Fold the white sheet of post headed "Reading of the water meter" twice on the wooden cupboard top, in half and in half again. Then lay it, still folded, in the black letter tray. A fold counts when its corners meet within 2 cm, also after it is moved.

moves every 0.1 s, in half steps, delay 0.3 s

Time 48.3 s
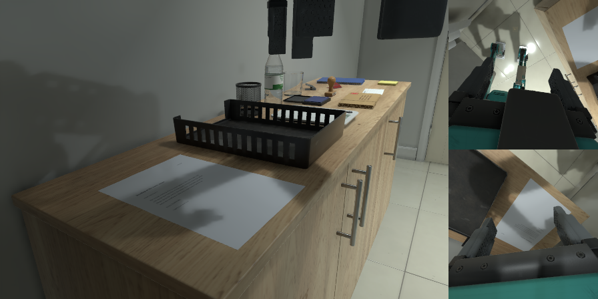C520 R524515382500600500518500402094e579473429 L518506303500600500482500598094e543469236

hold
R498500501
R491502501500504500500
R481506500503512501500
R468512501503520501500
R456518501504526502500
R448524499502530503500e462498488
R443532495502534503500e456504485
R440540490501536502500e451510481
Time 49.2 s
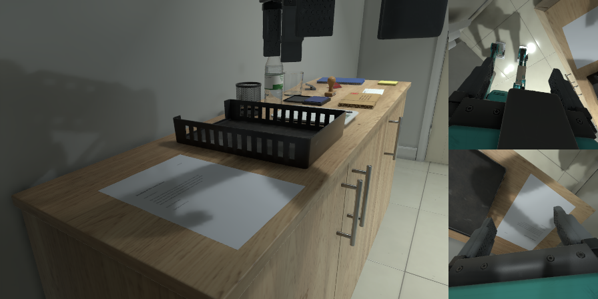C520 R518517382500600502506502400094e574471428 L518506303500600500482500598094e543469236

R438550487499538503500e449514478
R440558483499538503500e451524474 Le500498500
R447562479499536503500e455530474 Le500498500
R456566478497536502500e463538474
R464564480496532500500e469534477
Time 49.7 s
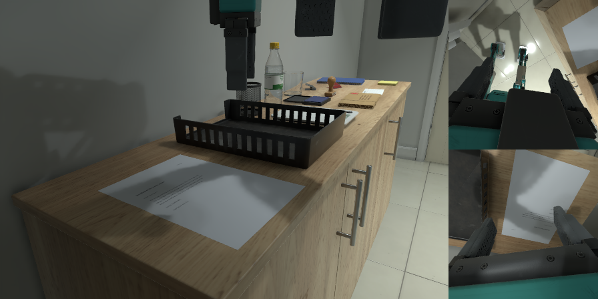C520 R501530380499600503469503405094e560474422 L518506303500600500482500598094e543468236

R475558483497528499500e476530480
R483548484497522499500e482532483
R488534489497514499500
R494518494498508501500
R499506498
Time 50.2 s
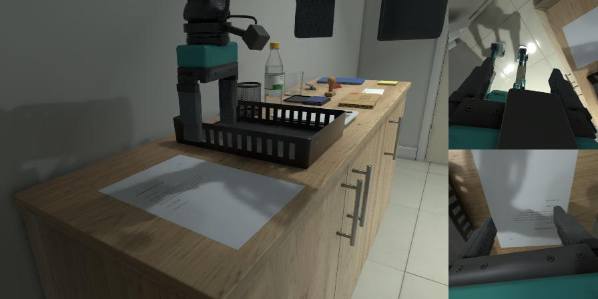C520 R492545375500600501444501417094e552484415 L518507303500600500482500598094e543468236

hold
hold
R498502501
R495514503
R491530508
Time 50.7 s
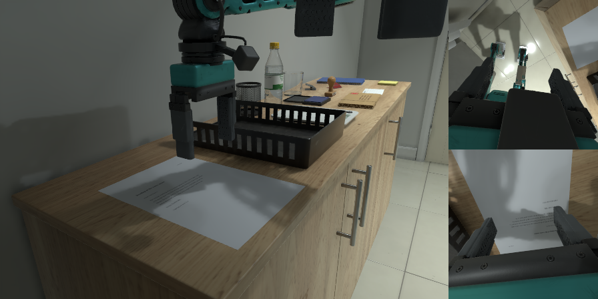C520 R491549373500600500440500420094e551485415 L518506303500600500482500598094e543468236

R483546515
R481556519
R484552517
R487542513
R492534505
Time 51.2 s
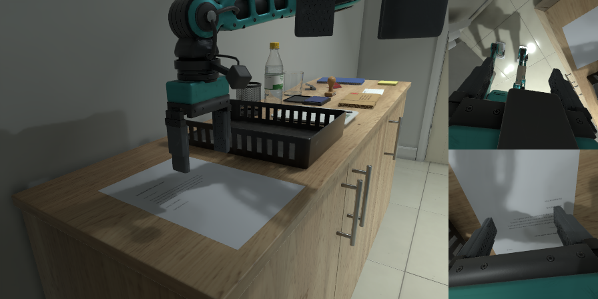C520 R488559376500600500440500420094e550488413 L518506303500600500482500598094e543468236

R498532501
R500524500
R500516500
R500510500
R500506500
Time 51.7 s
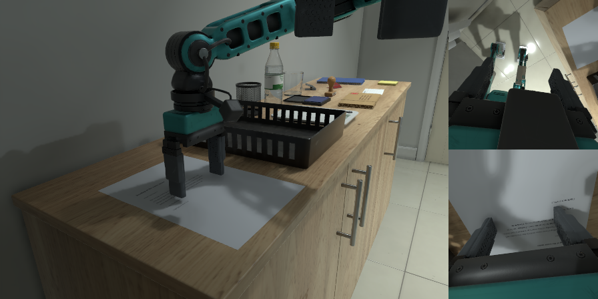C520 R486568378500600500440500420094e549492411 L518506303500600500482500598094e543468236

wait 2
R500506500500500500490
R500506500500500500490
R500506500500500500490
R500506500500500500490
R503506501500500500490
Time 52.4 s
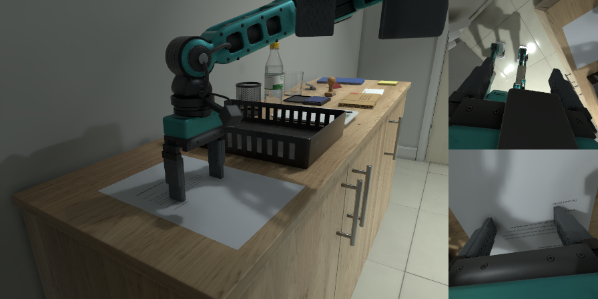C520 R486569378500600500440500420089e548492410 L518506303500600500482500598094e543468236

R503506501500500500490
R503506501500500500490
R500506500500500500490
R500506500499500498490
R500506500499500498490
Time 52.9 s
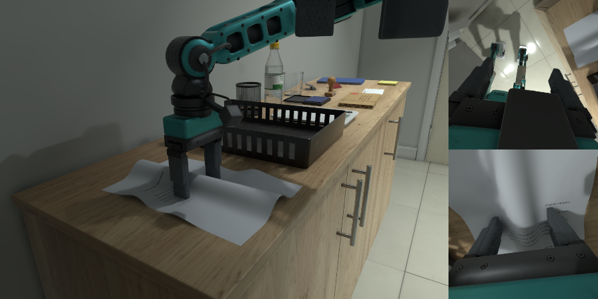C520 R486569378500600500440500420065e548492410 L518506303500600500482500598094e543468236

R503506501500500500492
R503506501
hold
hold
R503502501500500500492
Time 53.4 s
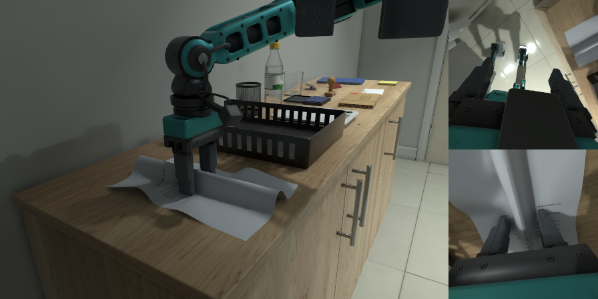C520 R486569378500600500440500420048e548492410 L518506303500600500482500598094e543468236

R503498501
R500492500500500500494
R500488500
R500486500500500500492
R500486500
R499486498500500500490
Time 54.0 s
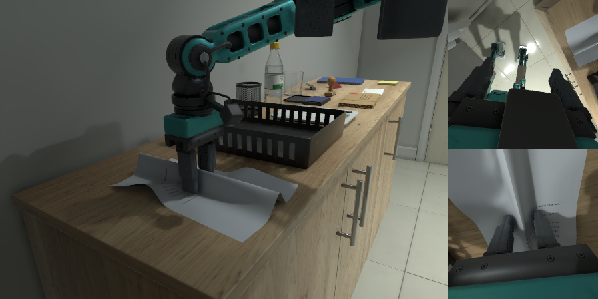C520 R486567378500600500440500420034e549492411 L518506303500600500482500598094e543468236

R500486500
R498486501500500500492
R498486501500500500492
R500478500497500502500
R500464500493500504500
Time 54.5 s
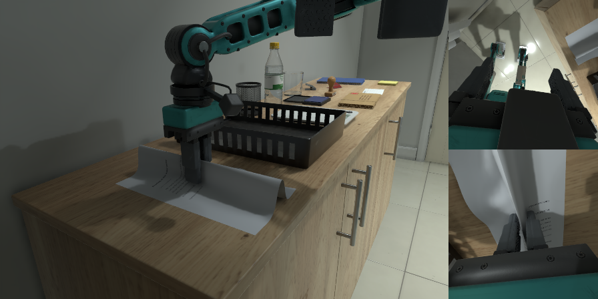C520 R486564378500600500440500420008e549490411 L518506303500600500482500598094e543468236

R498450497485500509500
R493442488476500515500
R486442478471500518500
R479450466470500521500
R473462456470498521500
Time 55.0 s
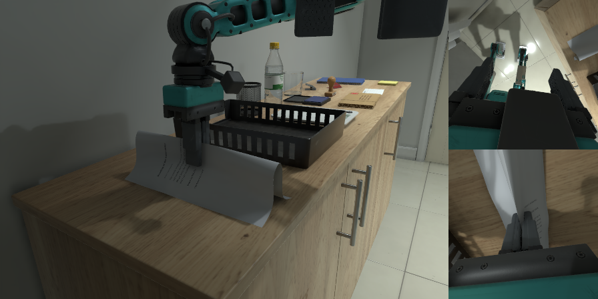C520 R485552377492599489441487421007e554486416 L518506303500600500482500598094e543468236

R468474449470498521500
R466486446470498521500
R467494443470498521500
R468502449470498521500
R473506456470498523500
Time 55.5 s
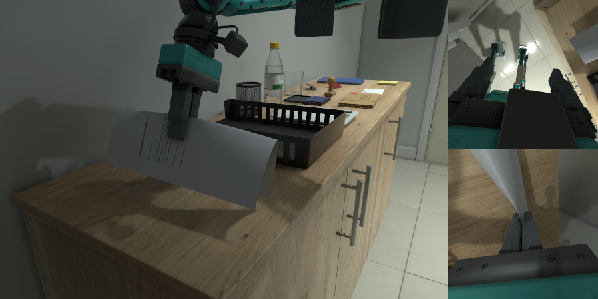C520 R477543365474589462448454428007e557486419 L518506303500600500482500598094e543468236

R478510464472498522500
R483514473470498521500
R487520480470500521500
R493524488470500521500
R497528495472500520500
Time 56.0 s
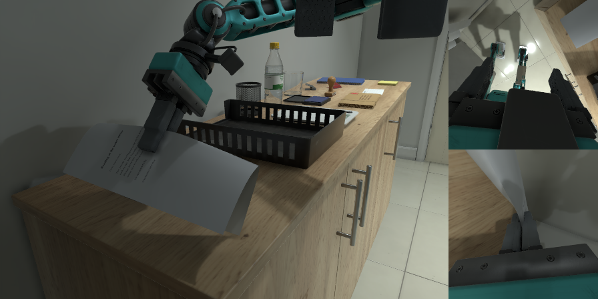C520 R471544354460570441460429442007e558493418 L518506303500600500482500598094e543468236

R499532498476500518500
R502534503481500514500
R506532510489500509500e527558483
R513528518e530548488
R518526524503500498500e522524498
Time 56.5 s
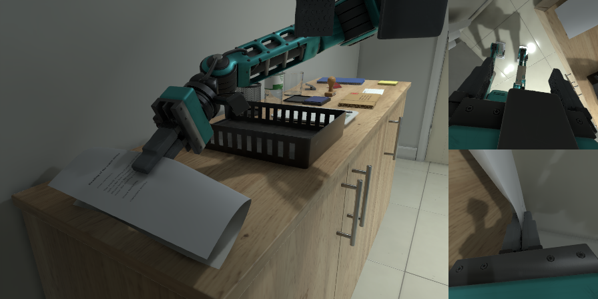C520 R469552352449545426475410463007e563506416 L518506303500600500482500598094e543468236

R518522529512500493500e515498509
R523520533518500487500
R524518535521500485500
R523516533522500486500
R521518530524500485500
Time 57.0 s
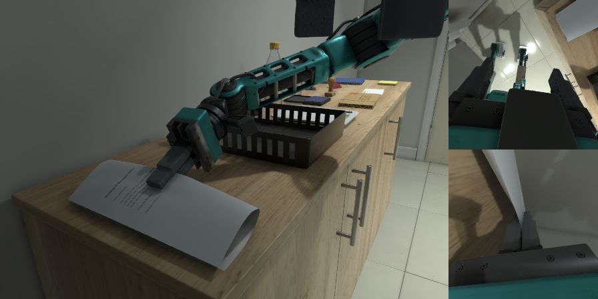C520 R473559358450547427473412461007e569510416 L518506303500600500482500598094e543468236

R518518524523500484500
R512516519518500487514
R506510510510500494500
R506504506508500495528
R505496508513500490500
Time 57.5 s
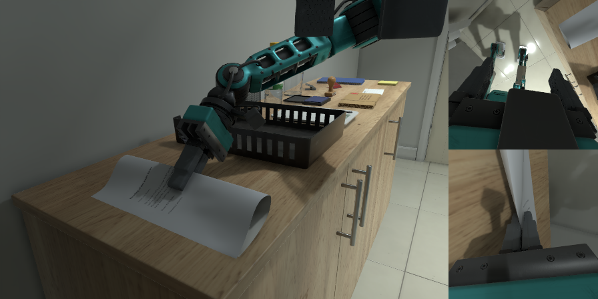C520 R479564366458568440461427444007e568502420 L518506303500600500482500598094e543468236

R507496512519500486524
R510498513523498484500
R511502514524500482521
R509504515526500481500
R512506516528500480520
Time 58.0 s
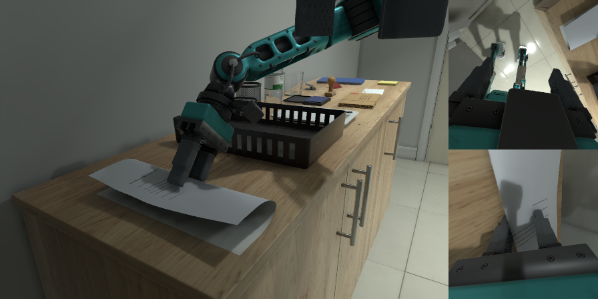C520 R481564369467581451454441433048e565498420 L518506303500600500482500598094e543468236

R512506516526500481500
R512508516526500481519
R509510515524500482500
R508512514524500482510
R505514508526500481500
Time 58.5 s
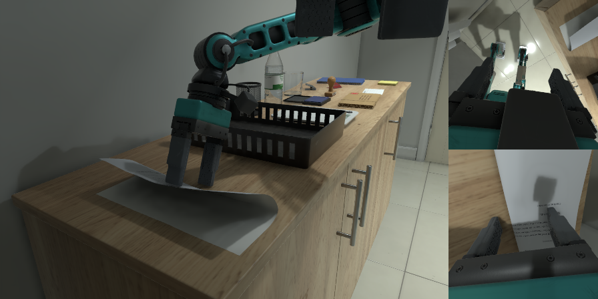C520 R484565373481594472447466423080e559497417 L518506303500600500482500598094e543468236

R502512503525500484500
R500510500520498487500
R500508500514500492500
R500504500507500496500
hold
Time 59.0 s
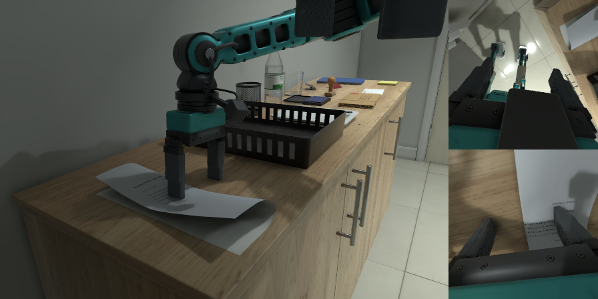C520 R485568375497600495443494418094e551500410 L518506303500600500482500598094e543468236

hold
hold
hold
hold
R499472503500510500500
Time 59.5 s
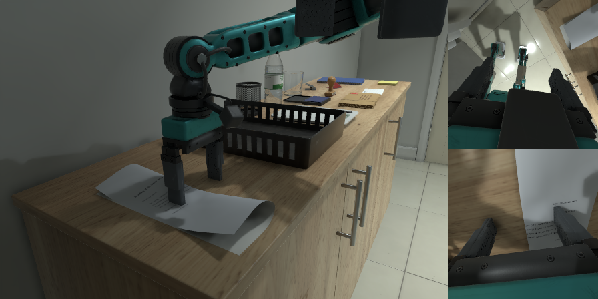C520 R485569375500600500443500418094e550500408 L518506303500600500482500598094e543468236

R497444507500522500500
R488436515500536500500
R481442519500548500500
R481462519500554500500
R483482515500556500500
R484492512500558500500
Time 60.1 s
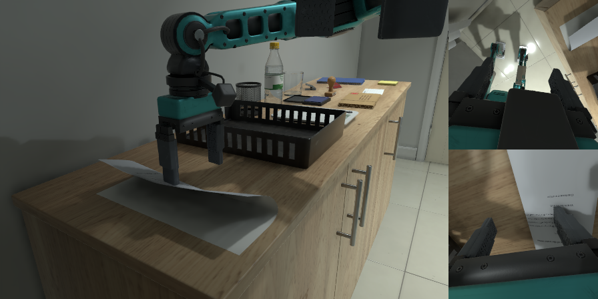C520 R484557378500600500427500431094e549496410 L518506303500600500482500598094e543468236

R481494512500558500500
R480496513500558500500
R480498513500558500500
R480500513500558500500
R481500512500560500500
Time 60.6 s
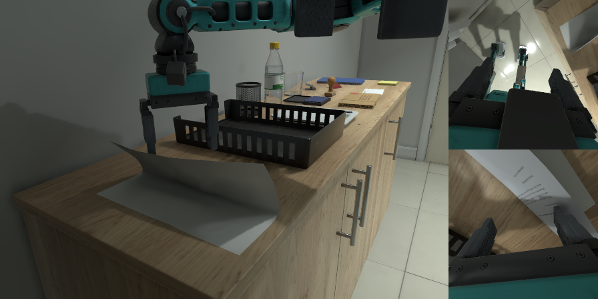C520 R479553382500600500402500480094e547496408 L518506303500600500482500598094e543468236

R483500511500558500500
R482504509501556502500
R474524504501552502500
R467544499500544500500
R478560499500526500500
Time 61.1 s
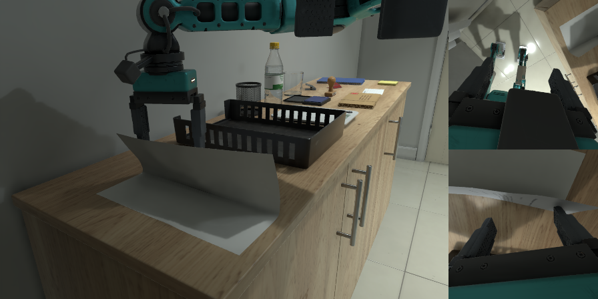C520 R473553385500600500407500536094e544496404 L518506303500600500482500598094e543468236

R493566500
R500552500
R500530500
R500512500
R503500501
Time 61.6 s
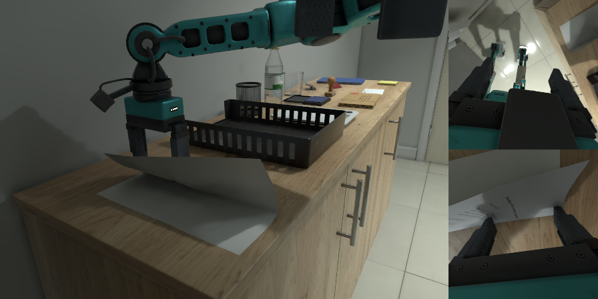C520 R468567385500600500420500560094e540502397 L518506303500600500482500598094e543468236

R504478500
R510454496
R534448479
R560460460
R574478449
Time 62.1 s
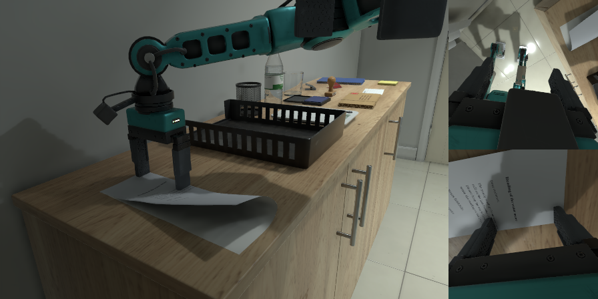C520 R469566385500600500419500559094e541500399 L518507303500600500482500598094e543468236

R580492443
R583498441
R582502442
R571516447
R552530456
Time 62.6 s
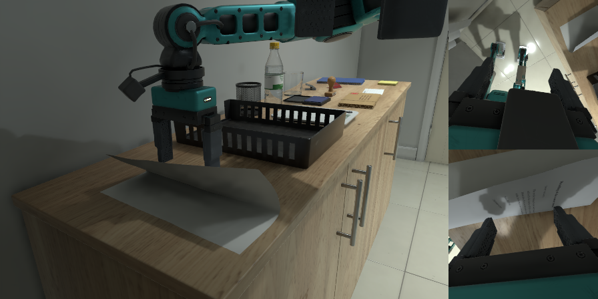C520 R487558373499600500419499559094e552499410 L518506303500600500482500598094e543468236

R528540473
R510544489
R502538499
R500526500
R500512500
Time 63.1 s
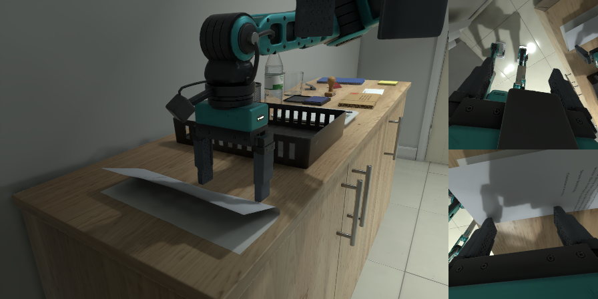C520 R501565361499600500419500559094e555503411 L518506303500600500482500598094e543468236

R500500500500500500490
R498476501500500500490
R490446504500500500490
R461424505500500500490
R430422506500500500460
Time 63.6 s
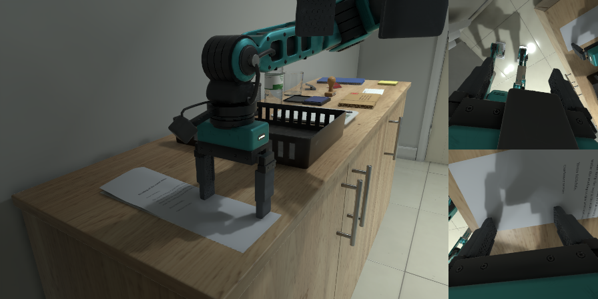C520 R501568362500600500419500559093e555503411 L518506303500600500482500598094e543468236

R419442506502500499460
R420462505502500499464
R436476502
R454486502
R478494502
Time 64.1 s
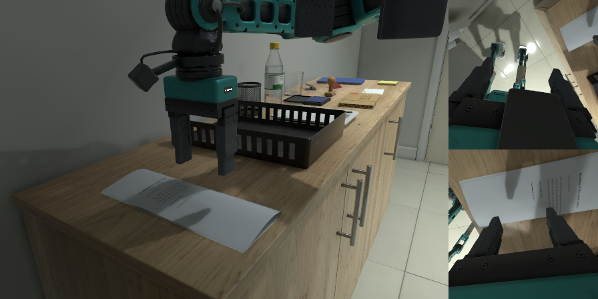C520 R486551363500600500419500559063e544499404 L518506303500600500482500598094e543468236

R493498500
hold
hold
R511516503
R523532502
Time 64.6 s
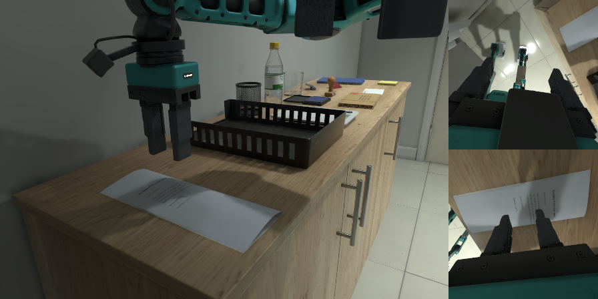C520 R477548363500600500419500559040e541498400 L518506303500600500482500598094e543468236

R534548502
R542556502
R539554502
R532546502498502501500
R519540500
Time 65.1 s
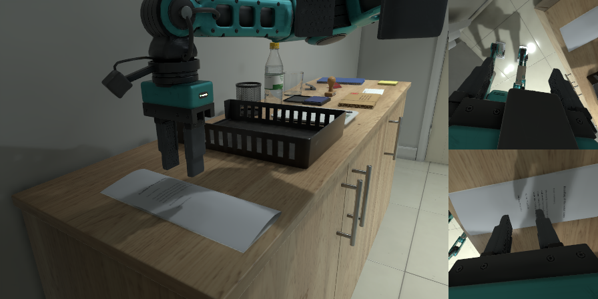C520 R484558364500600501419500559040e546501404 L518506303500600500482500598094e543468236

R507534500
R500526500
R502518499
R516508492
R535504485500498500500
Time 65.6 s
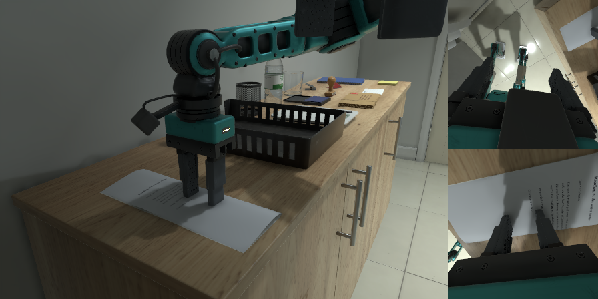C520 R489568364500600500420500560040e549504405 L518506303500600500482500598094e543468236

R554504481
R567504475501498497500
R570504473
R570504473500498500500
R570504473500496500500
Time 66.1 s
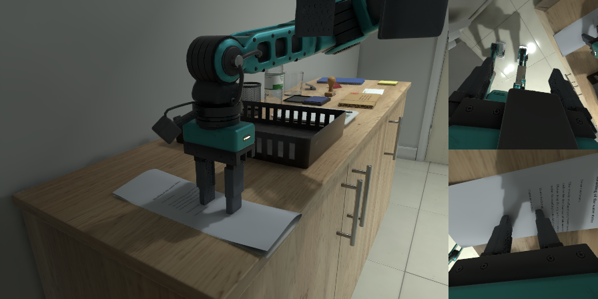C520 R501569359500600500419500559040e553505409 L518506303500600500482500598094e543468236

R570504473
R559504477
R548504482503498501500
R529506489509498511500
R513508494516500523500
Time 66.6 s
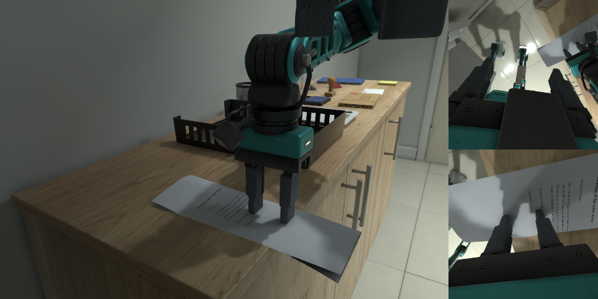C520 R518569352499600500418499557041e558505413 L518506303500600500482500598094e543468236

R507510496520500528500
R503510498520500528495
R500508500521500530500
R497508502521500530490
R496508505521500530500
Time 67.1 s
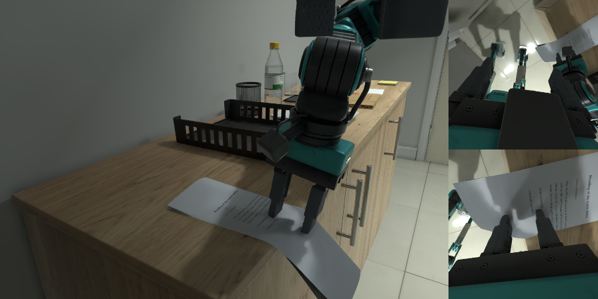C520 R521570351476596516421471554040e558508411 L518506303500600500482500598094e543468236

R498508504520500528497
R497506502518500524500e478504480
R497508499514500519500e450472477
R497506502514500519496e431452468
R496504505514500519500e429450457
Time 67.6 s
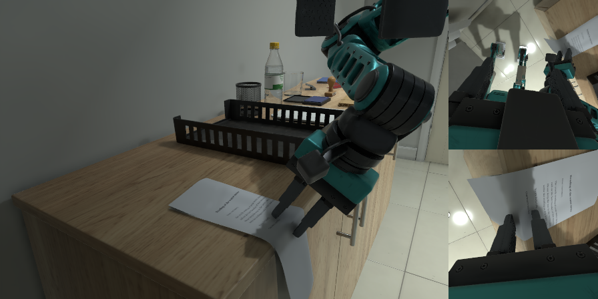C520 R520571351452581533433442546029e556513406 L518506303500600500482500598094e543468236

R494506506507500512505e444452467
R497506507495502492500e471452495
R499506506484502475512
R504502500481500469500e510462536
R505498497479500470503
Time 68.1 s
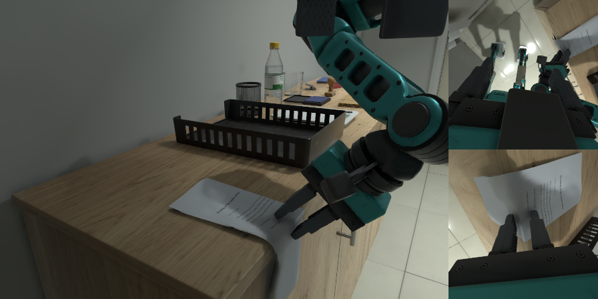C520 R519571351446576537438435543031e541501398 L518506303500600500482500598094e543468236

R505500497478500469500
R503498498478500469500
R503496498480500468500
R502488499480500468500
R498478501478500469500
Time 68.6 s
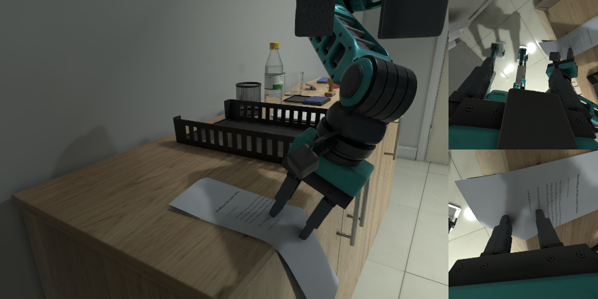C520 R521571351470593520423464553041e545492407 L518506303500600500482500598094e543468236

R489466502480500472500
R479462504484500477500
R472468504488500484500
R471482506
R477492505
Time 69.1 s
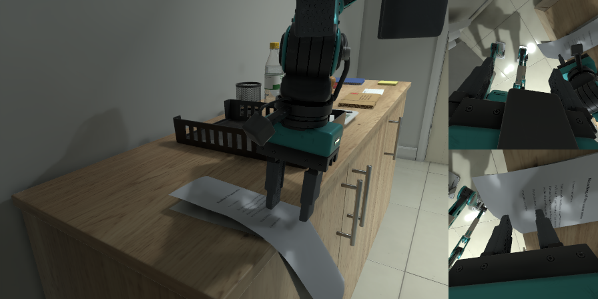C520 R518564351497600502418496557040e550485413 L518506303500600500482500598094e543468236

R489498502
hold
hold
hold
hold
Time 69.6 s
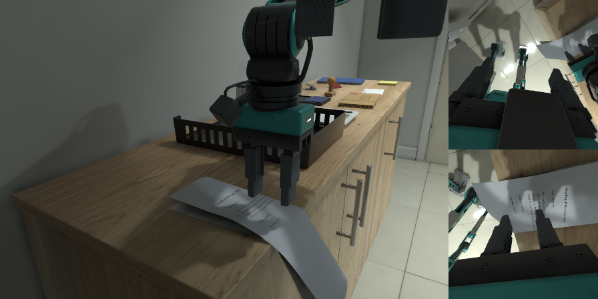C520 R514561352500600500418500557040e549484413 L518506303500600500482500598094e543468236

hold
R502512499
R502524499e494502494
R502530499
R500528500
R500524500
R502516499
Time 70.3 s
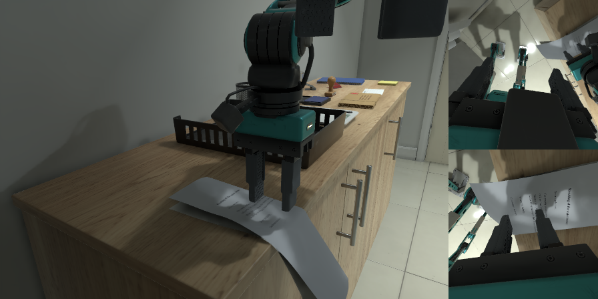C520 R514565352500600500418500557040e548485412 L518506303500600500482500598094e543468236

R508508495
R515504491
R522504486
R524504485503500501500
R517506489509500511500
